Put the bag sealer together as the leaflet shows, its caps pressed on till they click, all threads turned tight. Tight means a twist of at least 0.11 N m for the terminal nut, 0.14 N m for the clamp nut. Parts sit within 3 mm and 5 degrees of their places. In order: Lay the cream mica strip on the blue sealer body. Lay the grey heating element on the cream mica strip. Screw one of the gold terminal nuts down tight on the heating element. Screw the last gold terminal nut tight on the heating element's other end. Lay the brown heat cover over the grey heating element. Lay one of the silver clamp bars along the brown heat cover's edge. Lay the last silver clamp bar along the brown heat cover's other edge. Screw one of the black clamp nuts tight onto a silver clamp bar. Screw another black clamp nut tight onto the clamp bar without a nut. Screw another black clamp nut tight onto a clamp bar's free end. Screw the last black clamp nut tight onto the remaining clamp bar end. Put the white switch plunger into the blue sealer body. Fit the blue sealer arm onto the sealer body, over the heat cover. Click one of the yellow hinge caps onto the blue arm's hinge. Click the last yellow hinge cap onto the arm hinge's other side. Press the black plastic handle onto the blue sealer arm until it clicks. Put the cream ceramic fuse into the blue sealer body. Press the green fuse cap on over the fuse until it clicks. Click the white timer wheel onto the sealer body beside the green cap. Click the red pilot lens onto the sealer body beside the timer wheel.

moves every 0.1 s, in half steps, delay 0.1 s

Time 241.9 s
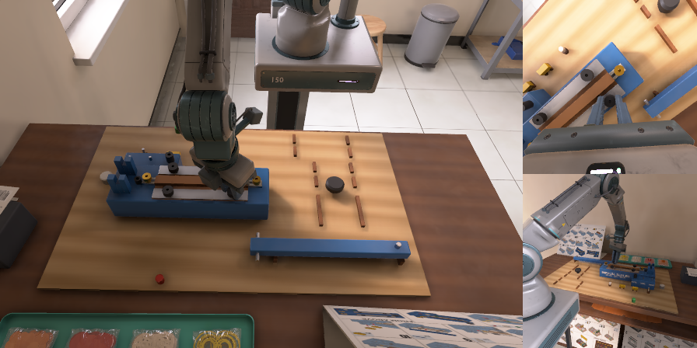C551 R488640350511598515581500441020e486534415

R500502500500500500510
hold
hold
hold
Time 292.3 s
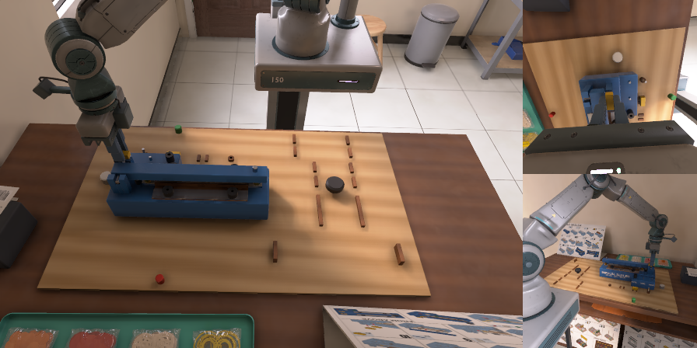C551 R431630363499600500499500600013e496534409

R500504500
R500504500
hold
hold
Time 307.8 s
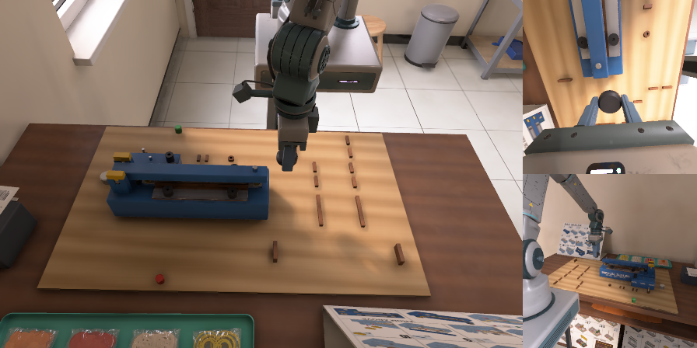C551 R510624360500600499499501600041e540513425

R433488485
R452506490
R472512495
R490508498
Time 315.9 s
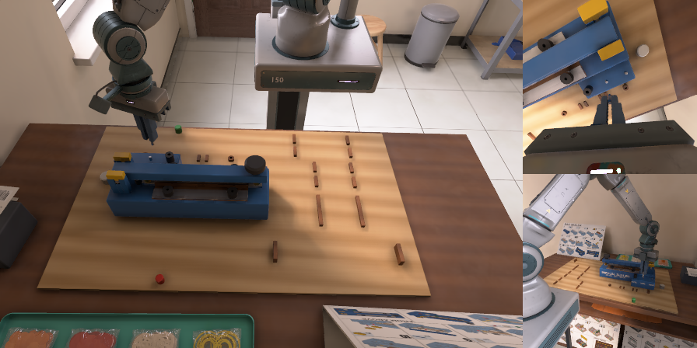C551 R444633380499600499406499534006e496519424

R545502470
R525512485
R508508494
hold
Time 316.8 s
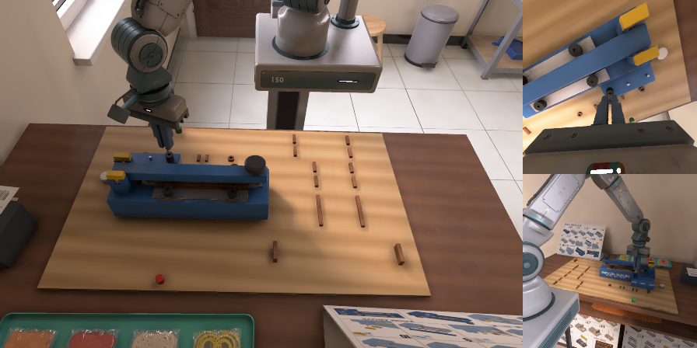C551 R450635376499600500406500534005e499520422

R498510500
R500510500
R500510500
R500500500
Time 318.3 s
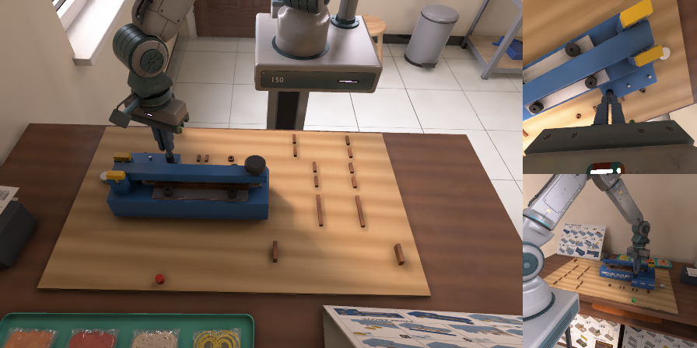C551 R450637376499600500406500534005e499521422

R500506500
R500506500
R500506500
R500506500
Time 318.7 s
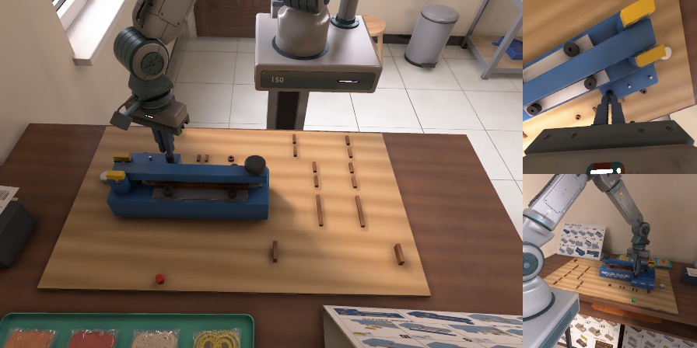C551 R450639376499600500406500534005e498521421

R500506500
R500506500
R500504500
R500504500
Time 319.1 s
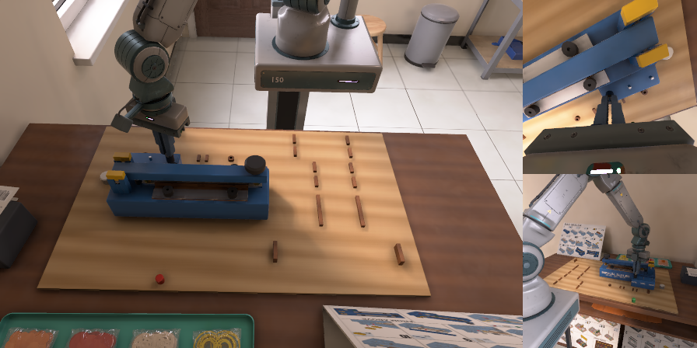C551 R450640376499600500406499534005e498522421

R500506500
R500506500
R500504500
R500502500
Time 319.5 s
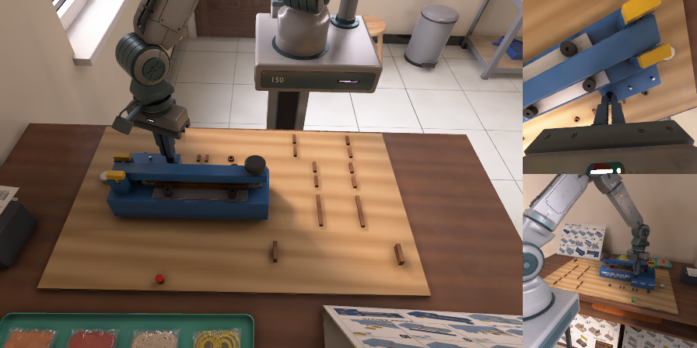C551 R450641376499600500406500534005e497522420

hold
hold
R500500500500500500510
R500500500500500500509
hold
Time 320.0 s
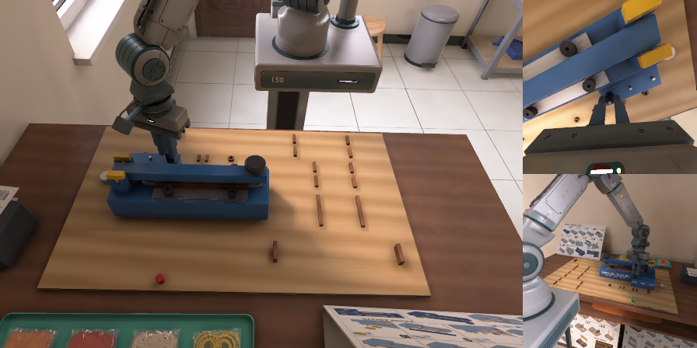C551 R450641376499600500406500534015e497522420

R500486500
R500466500
R499458512
R499468528500500500518
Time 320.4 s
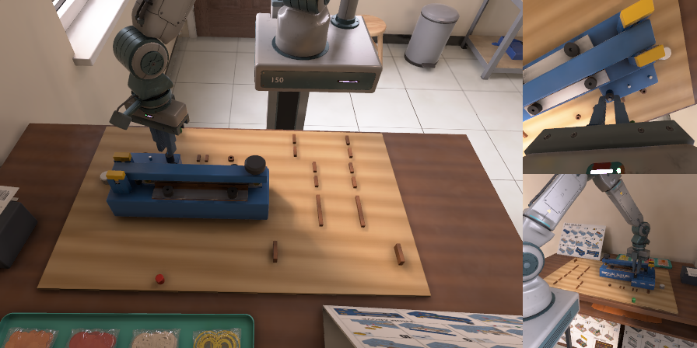C551 R450636376499600499406500534014e499520423

R495492556
R492520584
R491542606
R491550616
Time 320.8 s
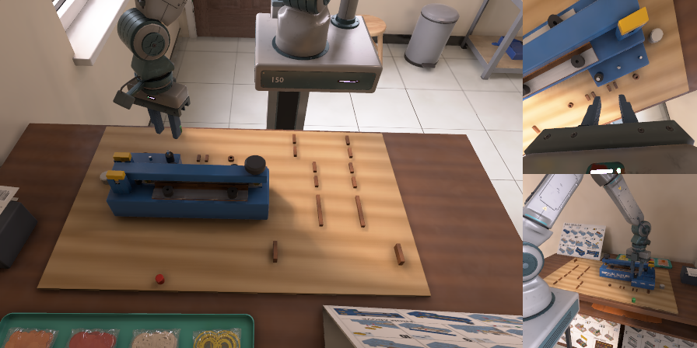C551 R448639392499600499406500534032e497516429

R491548608
R494544590
R497544560
R499546528
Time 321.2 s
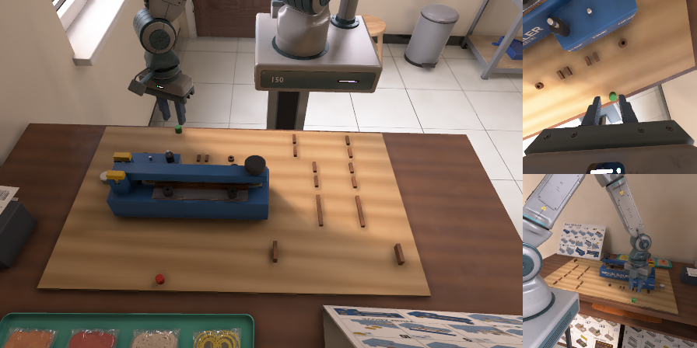C551 R447648411499600499406500534032e490516435

R500536508
R500518502
hold
hold
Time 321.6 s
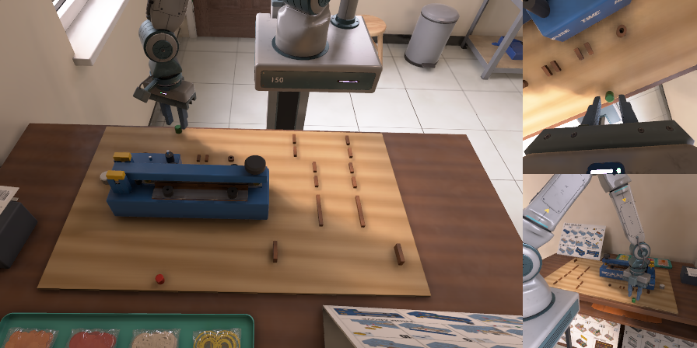C551 R447653412499600500406499534032e487519433

R500502498
R498510498
R500520500
R500522500
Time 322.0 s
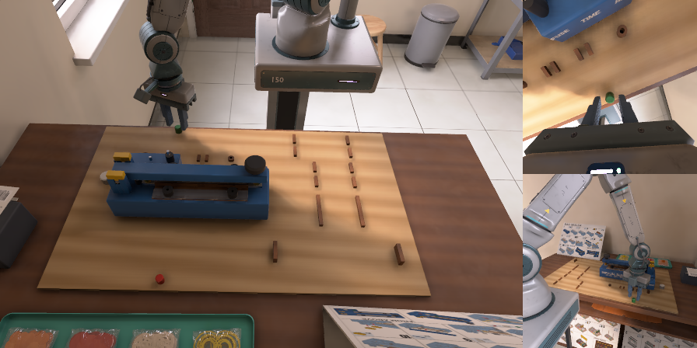C551 R447655412499600500406499534032e485520432

R500518500
hold
hold
hold
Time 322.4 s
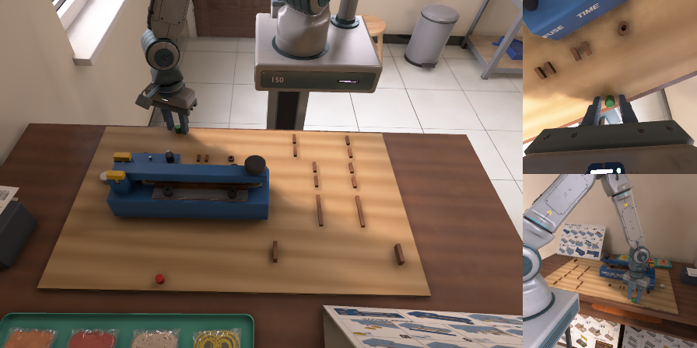C551 R447658412499600500406499534032e484521431

R500500500500500500476
hold
hold
hold
R500496500
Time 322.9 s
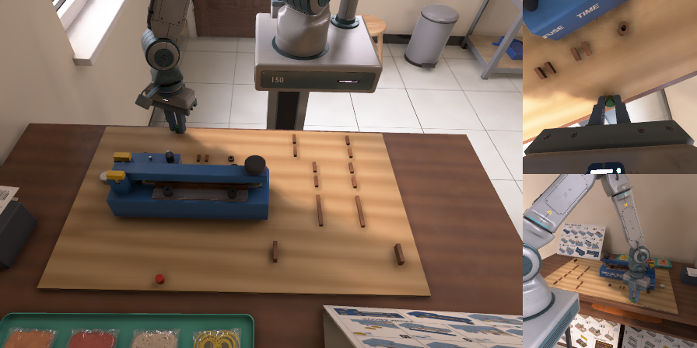C551 R446658412499600500406499534017e484521431

R500480498
R500462490
R504450462
R507446430
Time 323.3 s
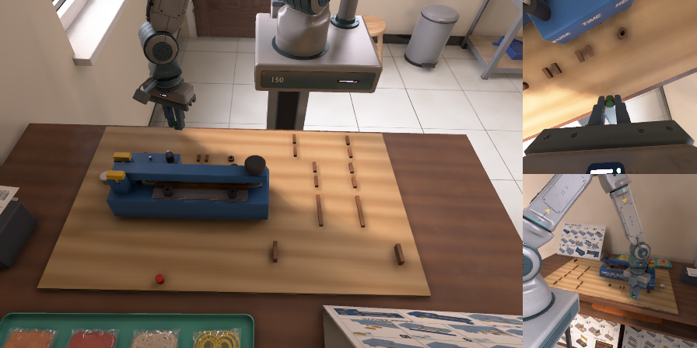C551 R447651409499600499406500534017e488518432

R508440404
R509434392
R507436390
R507448398
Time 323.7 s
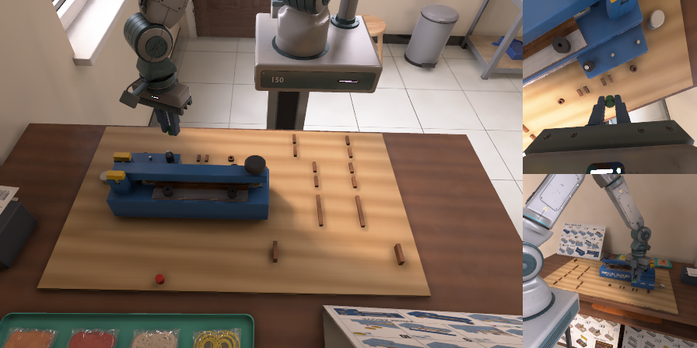C551 R449638387499600500406499534017e497517427

R506476422
R504500450
R503508476
hold
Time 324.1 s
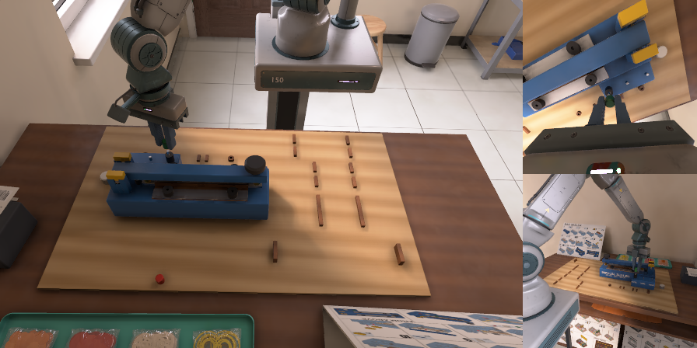C551 R450635376500600500406500534017e499520423

R500500500498500500500
hold
hold
R500504500
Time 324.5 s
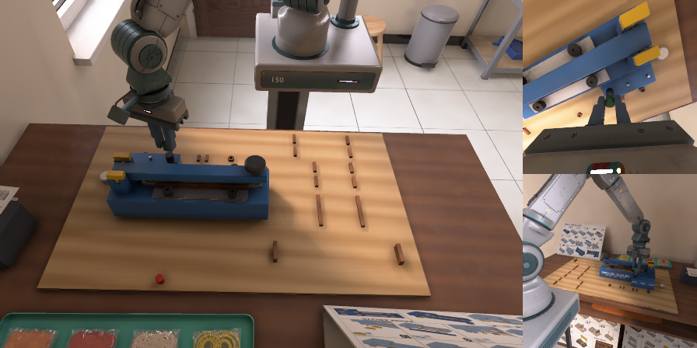C551 R450635375500600499406500534017e499520423

R500508500
R500510500
R500510500
R500510500
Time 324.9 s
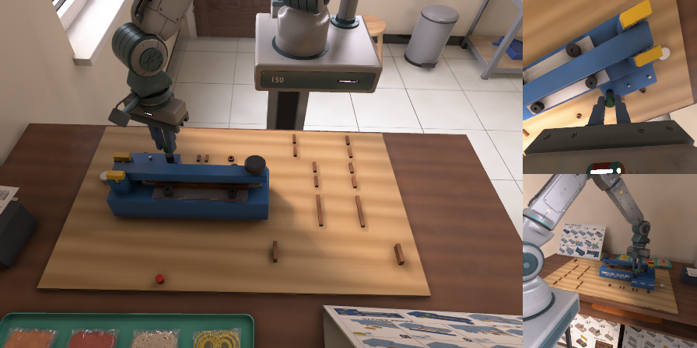C551 R450637375500600499406500534017e498521422

R500510500
R500510500
R500510500
R500508500
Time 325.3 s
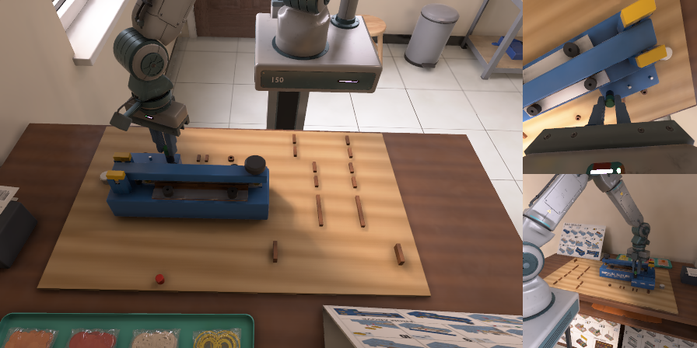C551 R450639375500600499406500534017e497522421

R500504500
R500502500
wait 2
R500504500
R500508500
R500512500
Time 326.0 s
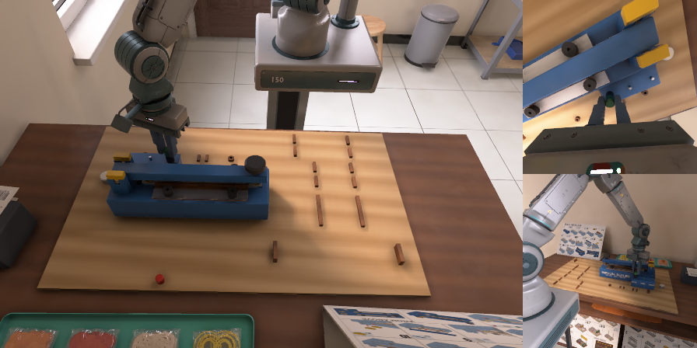C551 R450640375500600499406500534017e497522421

R500514500
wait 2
R500508500
R500504500
R500500500
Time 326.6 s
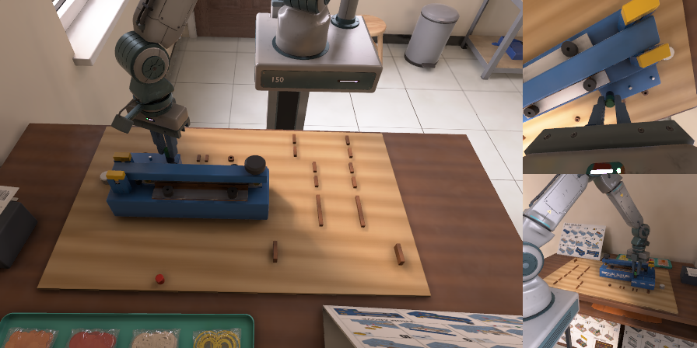C551 R450640375500600499406500534017e497522421

R500496500
hold
hold
R500500500
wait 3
R500500500500500500510
R500500500500500500509
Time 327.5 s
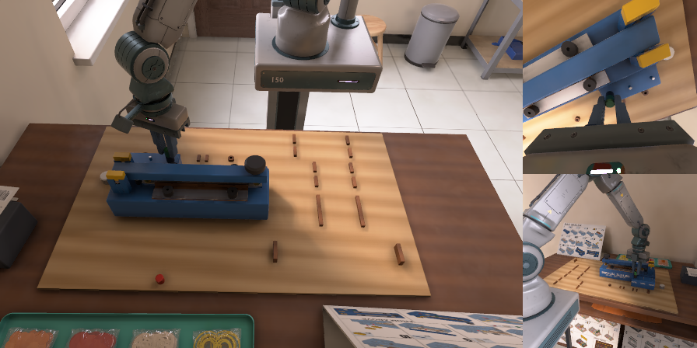C551 R450640375500600499406500534017e497522421

hold
hold
R500492500
R500470500
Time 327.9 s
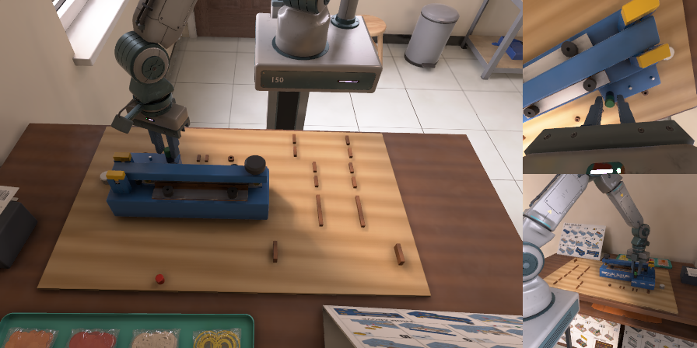C551 R450640375500600499406500534026e497522421

R494456500498498500500
R478460497494496502500
R454474494488490505516
R424492488478480507500
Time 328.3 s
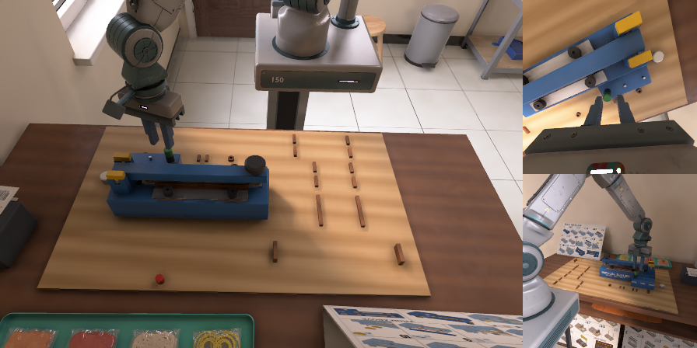C551 R446632375498600495405500530037e497519425

R400506487468474508500
R383520484462470508500
R385526483462470506500
R401528485466474504500
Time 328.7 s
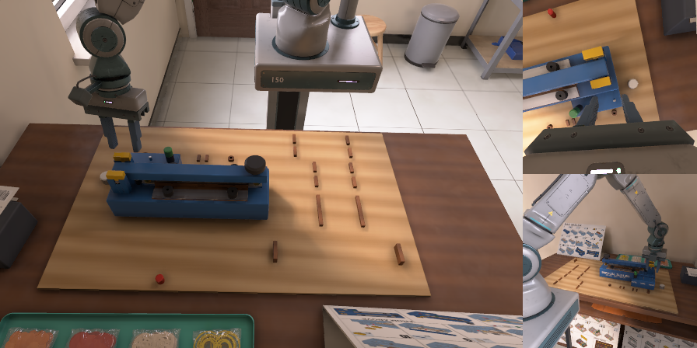C551 R423635371497595470400500510042e477524434

R426534489474480503500
R458554494484488501500
R482568495490496500500
R494566498
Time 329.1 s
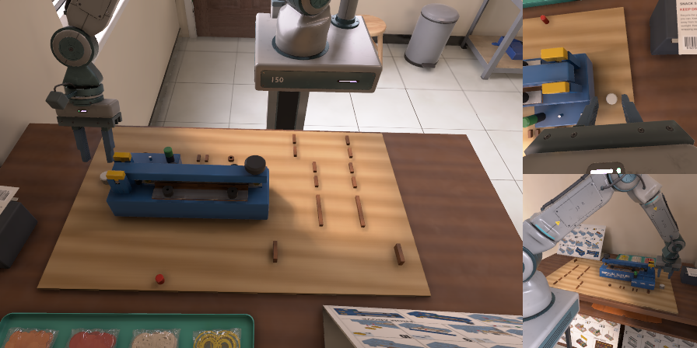C551 R413646370500591458400500500042e462535439

R498548500498500502500
R500524500
hold
hold
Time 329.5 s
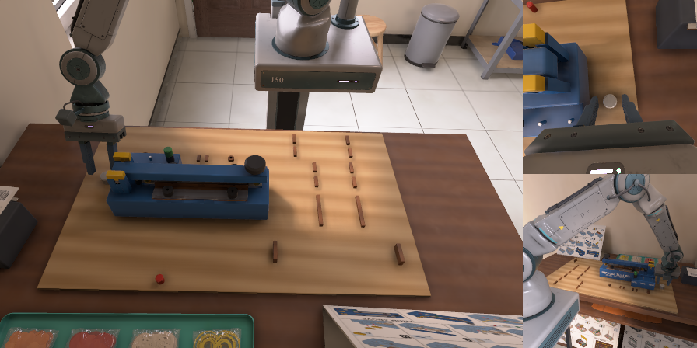C551 R412652370499590457400499500042e459539439

hold
R502504500
R502510500
R500516500
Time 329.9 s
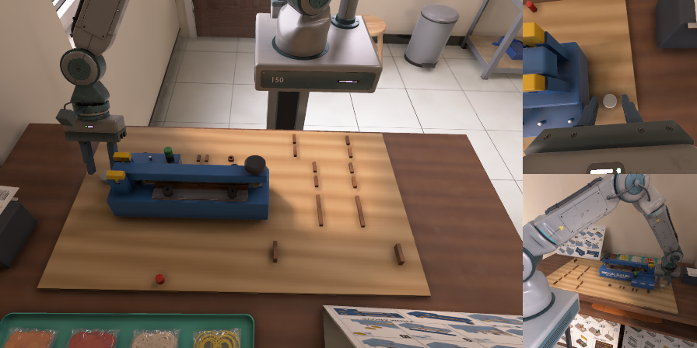C551 R413653370499590457400499500042e459539439

R500520500
R500518500
R500512500
R500506500
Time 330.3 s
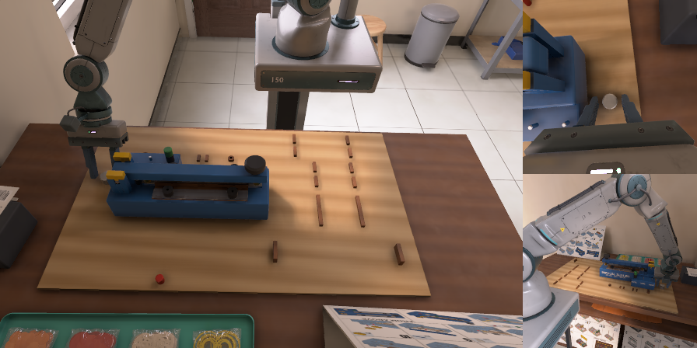C551 R412656370499590457400499500042e458541439

hold
hold
hold
R500498500500500500474
hold
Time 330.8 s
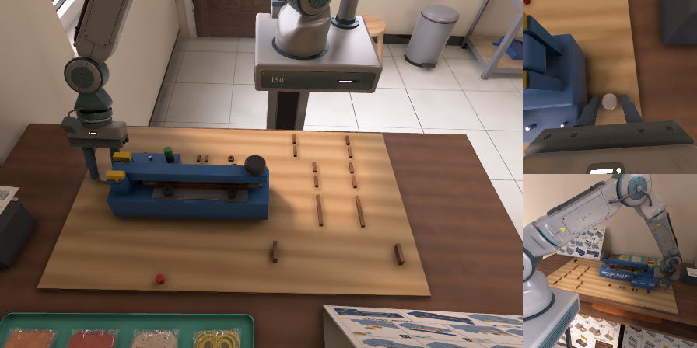C551 R412657370499590457400499500031e458541439

R500500500
hold
R500492500
R502474500
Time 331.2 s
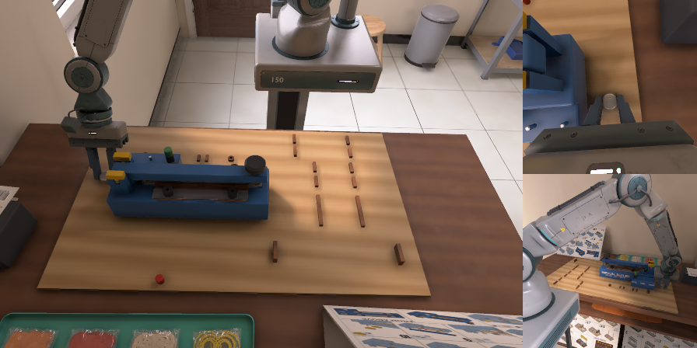C551 R412656370499590457400499500027e458541439

R506452502
R514430503
R522422505
R528428505
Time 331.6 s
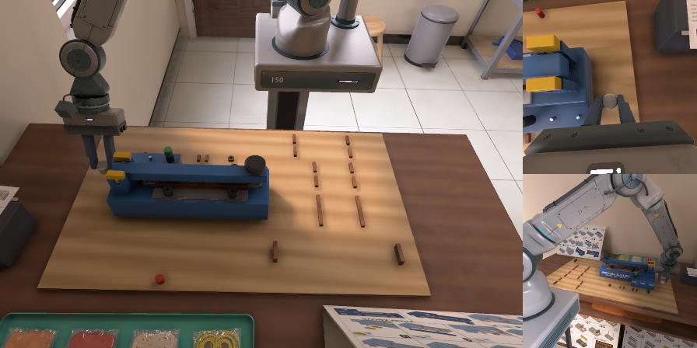C551 R415643370499590457400499500027e464532441

R544450508
R565476513
R581494516
R585502518500498498500
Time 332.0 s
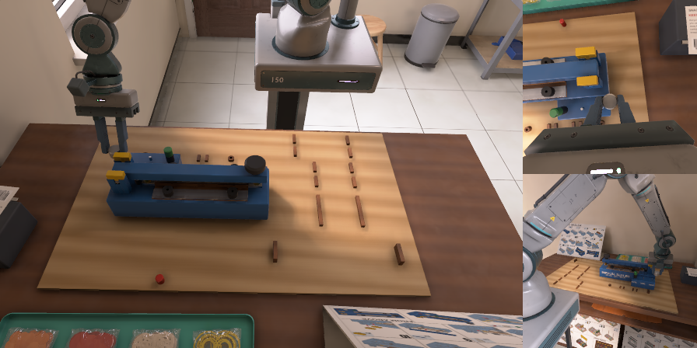C551 R427637373499590457400499500027e472523444

R573510515
R550516510
R526516505
hold
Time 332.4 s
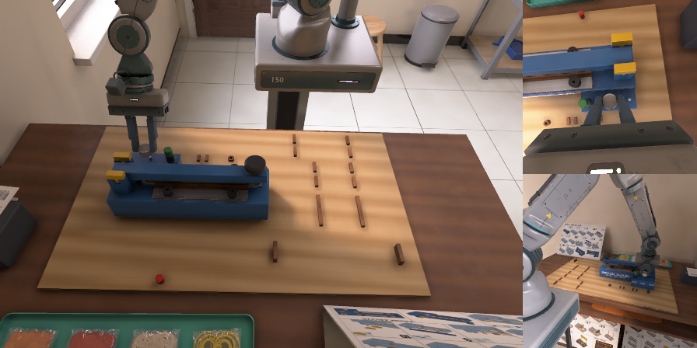C551 R439639375500590457400500499027e474520446

R502502500
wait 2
R500502500
R500506500
R500510498
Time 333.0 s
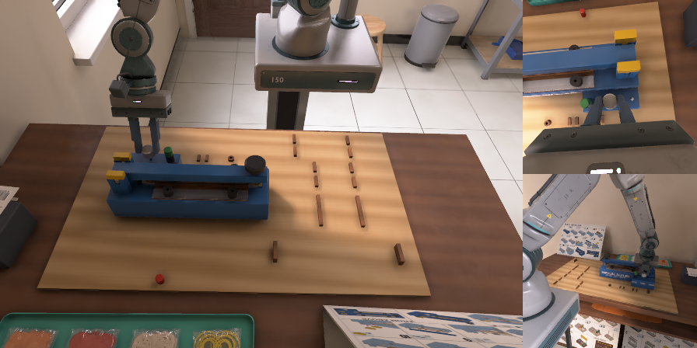C551 R439640375500590457400500499027e474520446

R500510498
R500510500
R500510500500500502500
R502510500
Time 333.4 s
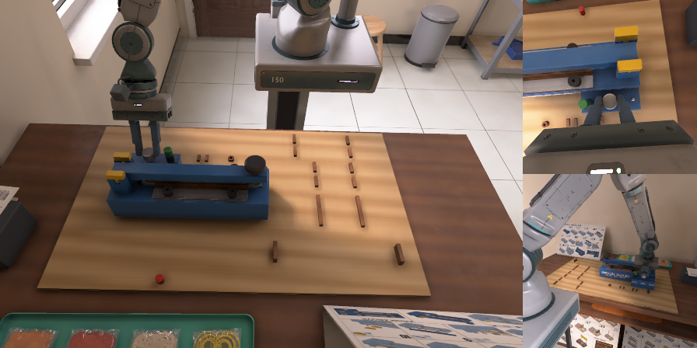C551 R439642375500590457400500500027e472521446

R502508500
R500508500
R500506500
hold
